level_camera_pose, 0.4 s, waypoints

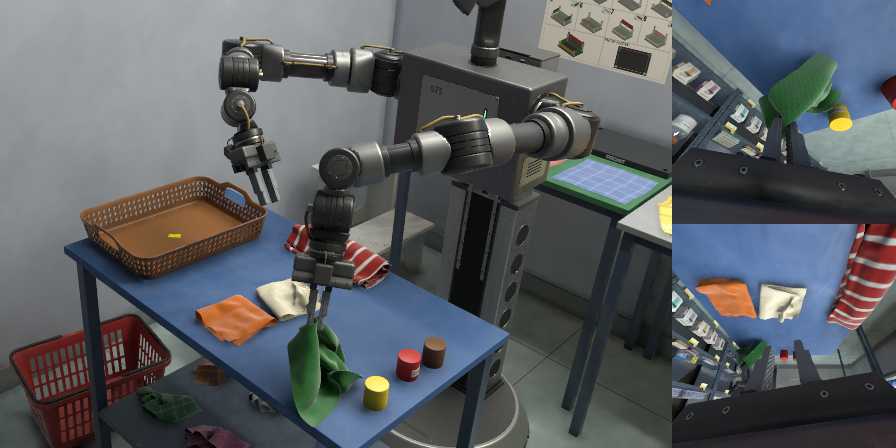R -98 737 1503, 38 82 -43, 58 15 80, 28. L 17 814 1153, -9 91 -40, 99 7 -7, 8. Base. Camera 947, 3 47 88, 100 -7 0
R476684626538582457558515580028 L504704538491591460599507493008 B500500500

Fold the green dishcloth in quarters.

R476684626539581456558515580028 L506689545487593465599510489000
